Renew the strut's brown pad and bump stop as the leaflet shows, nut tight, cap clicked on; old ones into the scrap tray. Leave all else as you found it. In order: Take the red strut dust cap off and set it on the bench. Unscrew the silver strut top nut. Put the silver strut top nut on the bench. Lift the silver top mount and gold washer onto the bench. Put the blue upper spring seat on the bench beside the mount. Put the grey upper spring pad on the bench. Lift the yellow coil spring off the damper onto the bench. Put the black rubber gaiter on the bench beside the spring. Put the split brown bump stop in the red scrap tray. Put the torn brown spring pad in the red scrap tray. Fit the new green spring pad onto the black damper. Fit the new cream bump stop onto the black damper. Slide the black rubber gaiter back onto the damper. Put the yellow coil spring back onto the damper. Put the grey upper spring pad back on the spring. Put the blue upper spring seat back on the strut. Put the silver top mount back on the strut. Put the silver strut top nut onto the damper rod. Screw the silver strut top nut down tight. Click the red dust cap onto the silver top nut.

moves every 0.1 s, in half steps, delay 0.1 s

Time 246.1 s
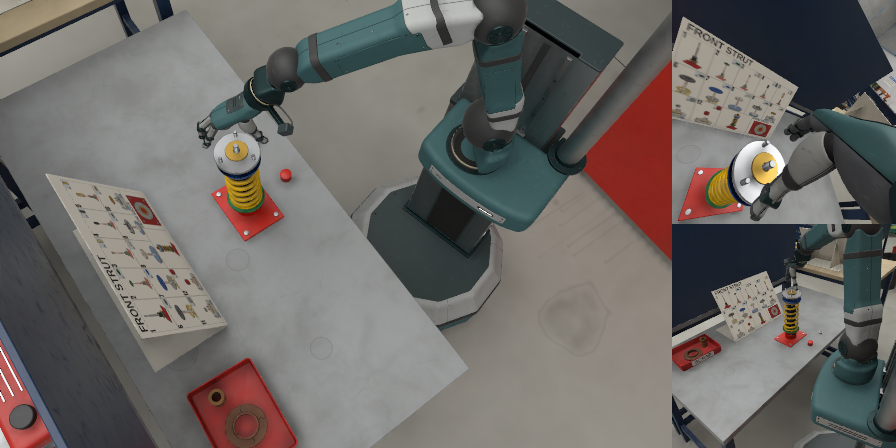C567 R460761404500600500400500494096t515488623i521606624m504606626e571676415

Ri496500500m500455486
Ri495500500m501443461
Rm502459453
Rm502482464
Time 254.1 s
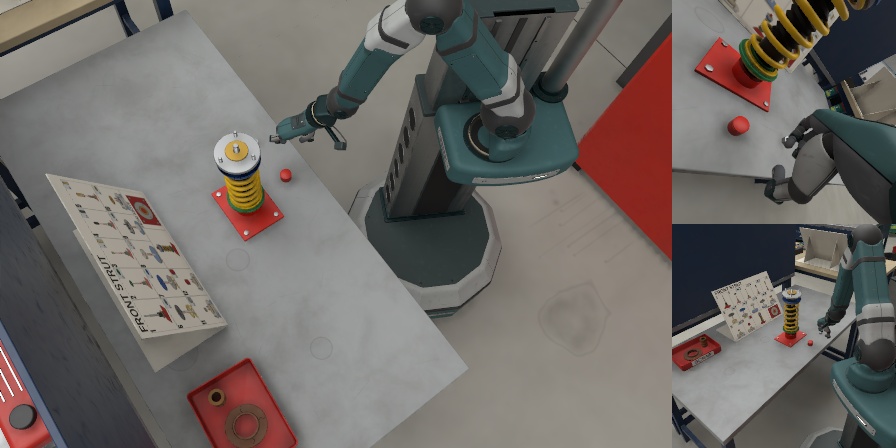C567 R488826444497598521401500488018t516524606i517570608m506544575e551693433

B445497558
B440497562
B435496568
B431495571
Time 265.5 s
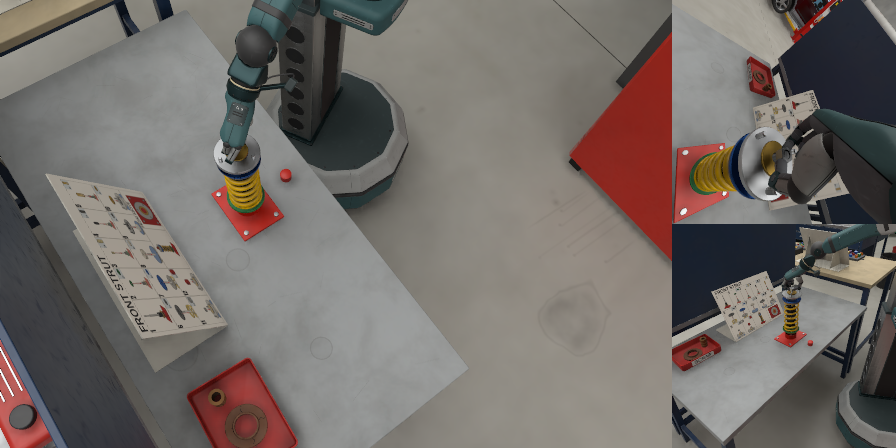C567 R459771405480598505473500404005t517532606i518561608m506545564e515686501

Rt500498500i500502500
Rt500496500i500504500
Rt500491501i499510499m500499503
Rt500489502i499509499m500499506
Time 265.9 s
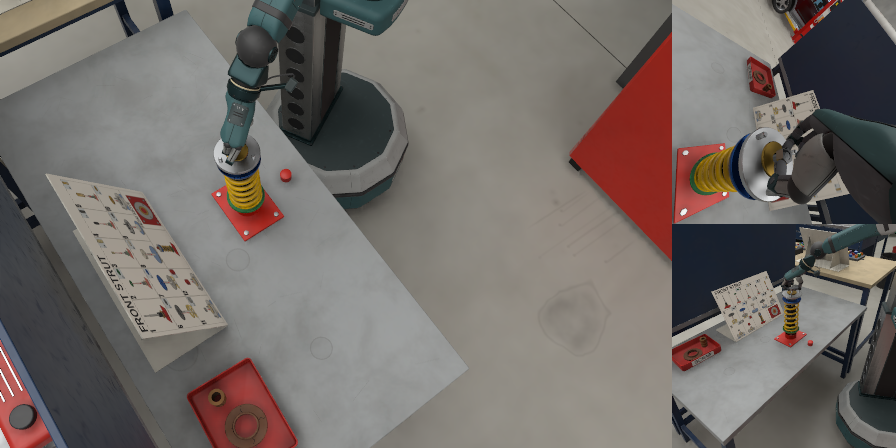C567 R459771404480598505474500404010t517529606i518564609m506545564e515686501

Rt500495500i499506499m500500506
Rt500500499i500501500m500500506
R500492500m500500505
R500478500
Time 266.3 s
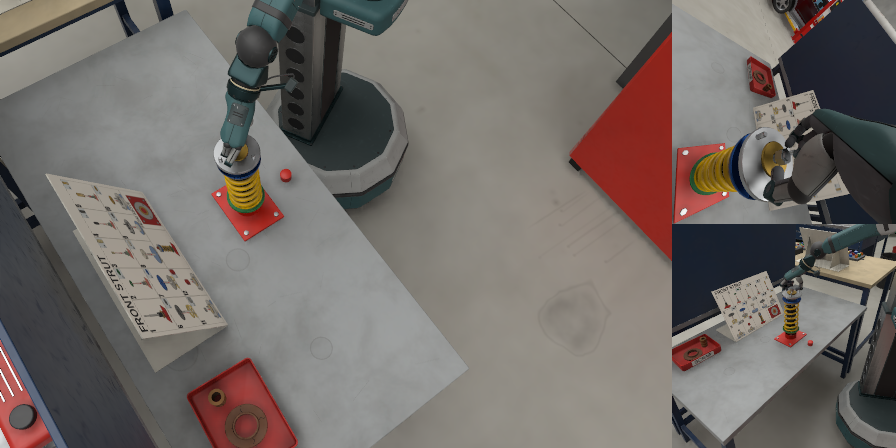C567 R459771404480598505474500404020t517522607i517571608m506544571e515686501

R500464502m500500502
R503458504498502500500
R505466505494506499500
R510484510489512496500
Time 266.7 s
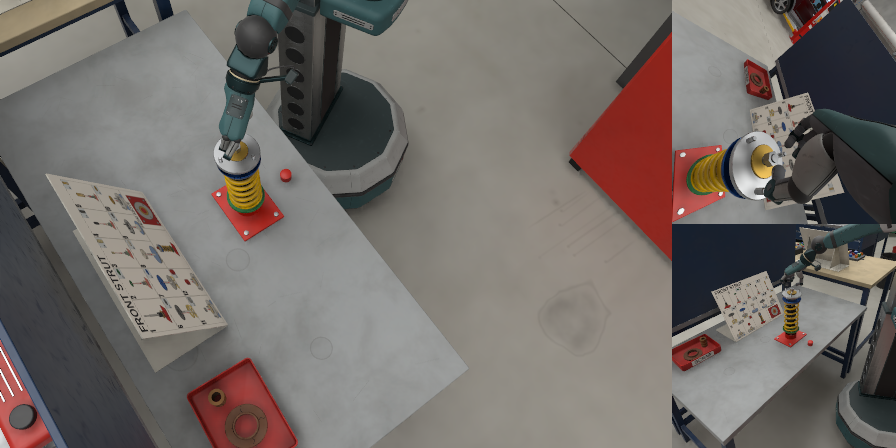C567 R459764405480598504473499404019t517523606i517571608m506544574e517685503

R513498514482516493500
R516504519478520492500
R516506521474522491500
R516506521474522491500
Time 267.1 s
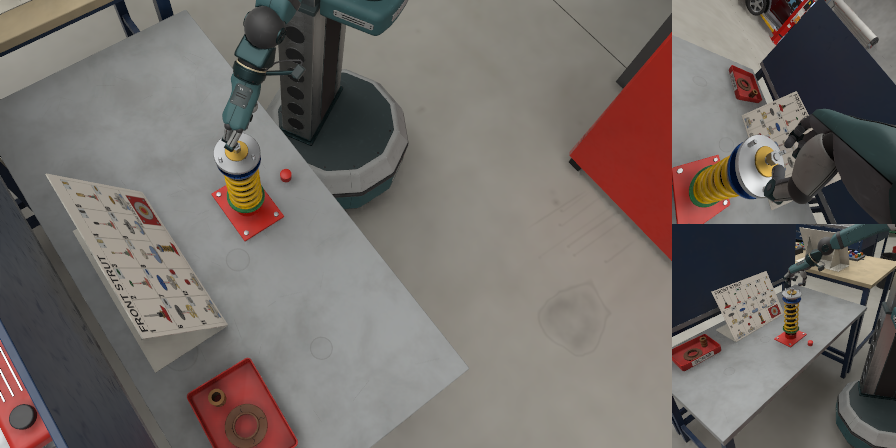C567 R462763407485599494461488409019t517523606i517571608m506544574e519682508

R516506517478516492500
R510504512487510494500
R505502505491506496500
hold
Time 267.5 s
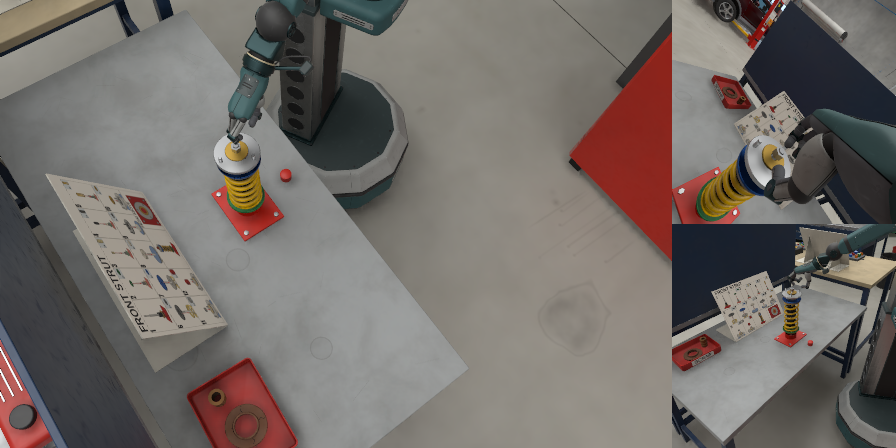C567 R465764410488598482451478416019t517523606i517571608m506544574e522679513

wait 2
Rt500499502i499501502
Rt501494509i498508510
Rt502482516i497521516
Rt499471515i499528513
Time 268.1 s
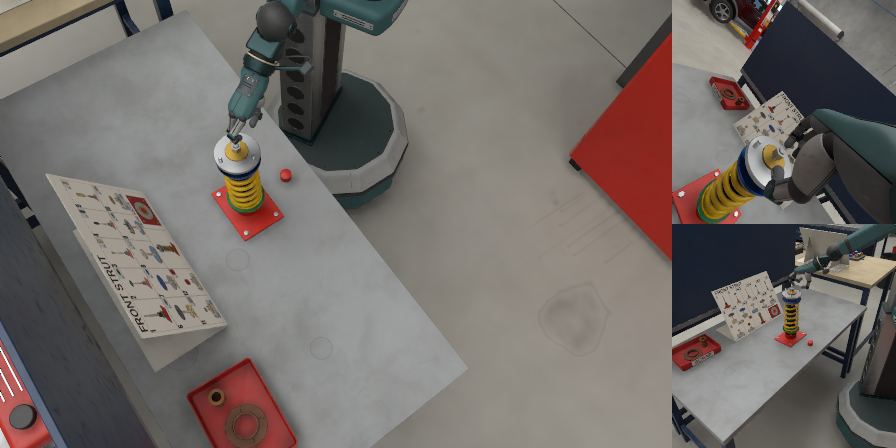C567 R465764410488597481450477417022t517522609i516573612m506544574e523679514

R500500500500500500500t500472508i501522506
Rt498481501i501513500
Rt498492499i501505499
hold
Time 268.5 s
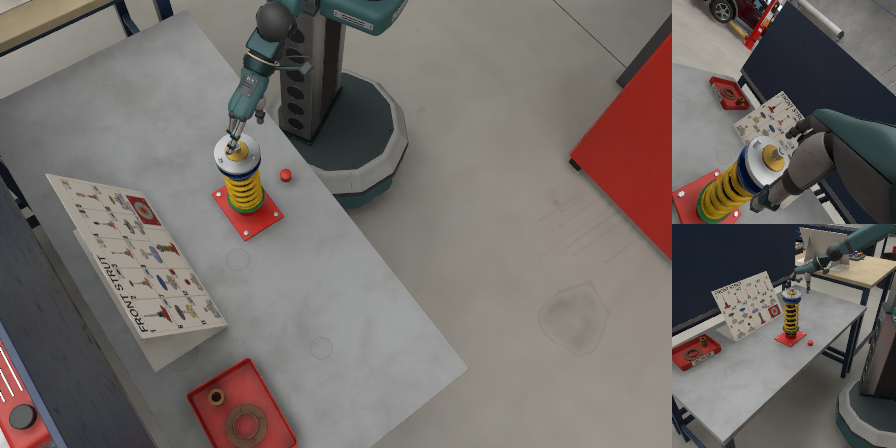C567 R465764410488597481450477417068t517490624i515603625m506544574e523679514

hold
R500506502t500508501i500494501
R500512502
R500518500t500507501i500495501
R500520498i500500499
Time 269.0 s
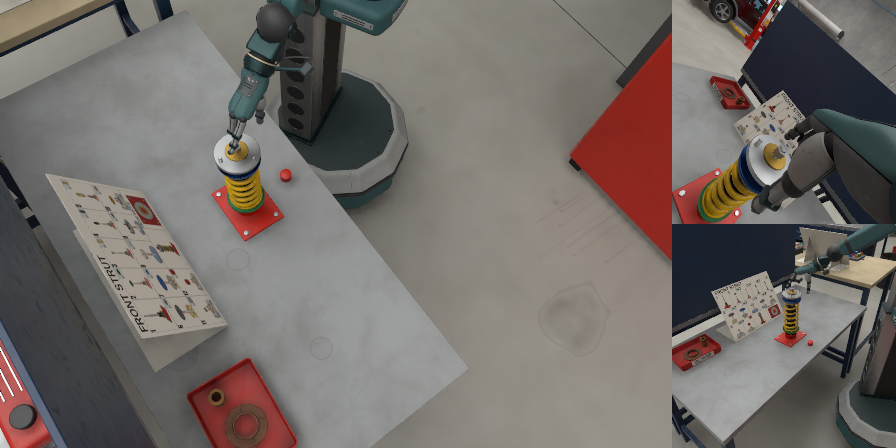C567 R465765410488597481450477417061t516494624i516597626m506544574e522679513

R500520500
R498516502i500504498
R494510511500502500500t500503501i500505499
R488506521500504500500t500513501i500495501m500500498
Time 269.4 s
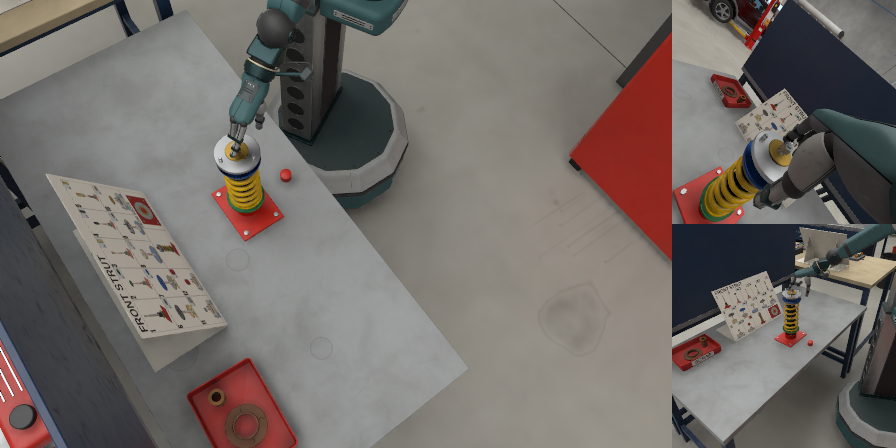C567 R465769410488597480450477417057t515497624i516594627m506544574e521680512

R491502528500504500500t501524501i500481502m500500497
R497500529t501532498i500468501m500500497
R508502529502502500500t501522498i501471502m500500497
R517502525t499478499i502506498m500500503
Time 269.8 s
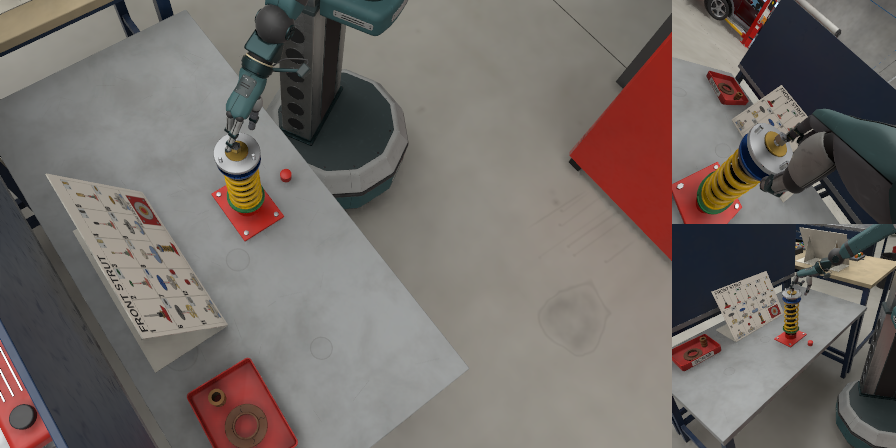C567 R462769414487597480448477418034t516518626i514591627m506544571e522679514

R519500515500498500500i500524496m500500502
R520502506i499524496m500500504
R520500498500496500500i500510498
R520498488500496500500i501507499
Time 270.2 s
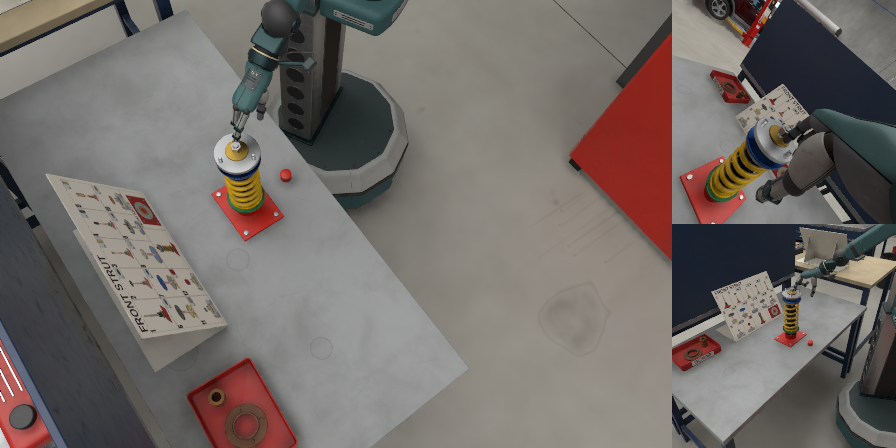C567 R466770418488597481448477418054t515500625i515593626m506544573e524678517

R514498479500496500500
R507498474500496500500i501507499
R497498474
R491500473i501512498
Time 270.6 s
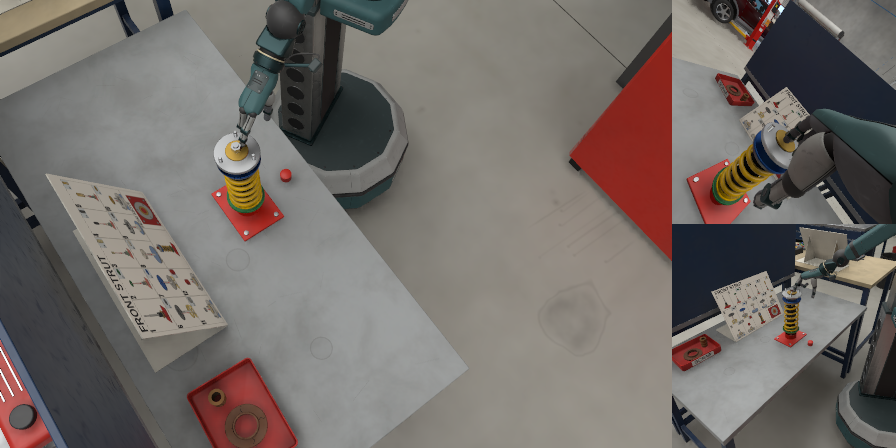C567 R469770416488597480450477416056t515497625i515591626m506544575e524678516

R481502477i500515497
R475500488500502500500i498513497
R476498501500504500500i498506498
R480498510500504500500i499498500
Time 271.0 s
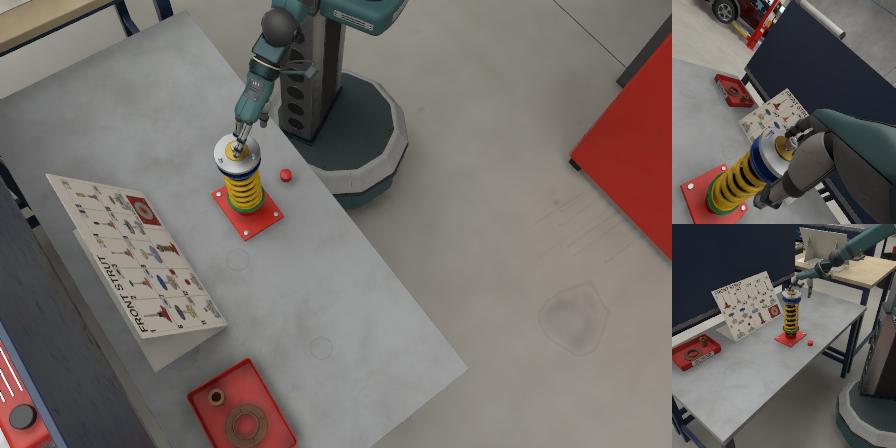C567 R466770412488597481450477416062t515497625i516604624m506544575e522679513

R485500515500504500500i499493502
R492500520500504500500i500493502
R502500522i500493502
R510500520i500493501
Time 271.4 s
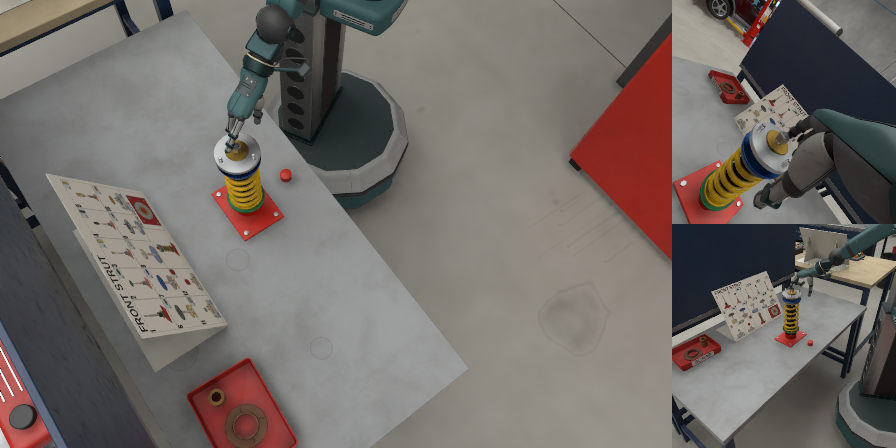C567 R463770415488597481448477418061t515497625i515602625m506544575e522679514

R516502517i501491501
R522502510500498500500i502492501
R524502499500496500500i502495501
R522500490500494500500
